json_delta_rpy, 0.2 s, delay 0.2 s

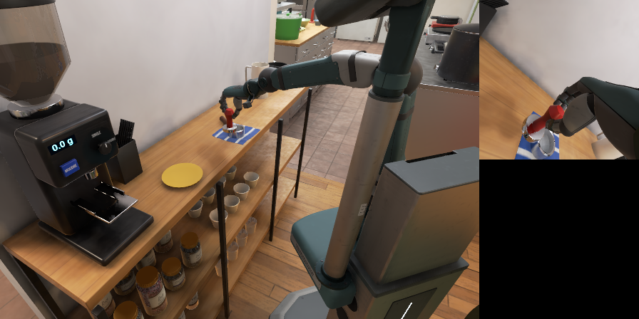R 533 286 114, 33 11 -94, 76 55 33, 29, tips 15 23 124, 21 68 125, 4 67 125. Camera -408 518 554, 80 -23 -56, -28 -96 0

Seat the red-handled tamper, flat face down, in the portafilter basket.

{"arm": {"position": {"x": 19.4, "y": -11.3, "z": -7.9}, "rotation": {"roll": 0.2, "pitch": 0.0, "yaw": -1.7}, "grip": 0.15}}
